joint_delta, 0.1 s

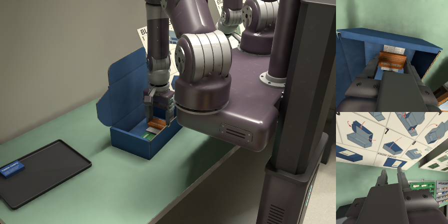R joints 39 17 37 136 0 -48 -55, 311 -393 162, 48 -39 -79, 13 -85 50, 30. L joints -38 50 19 112 -3 0 -47, 309 -6 28, -1 1 -100, -100 -3 1, 69. Torso joints 771. Base. Camera -266 844 701, 46 -72 -52, -84 -54 0

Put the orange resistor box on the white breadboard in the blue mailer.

R499500500499501501500500 L501498516487498498502497
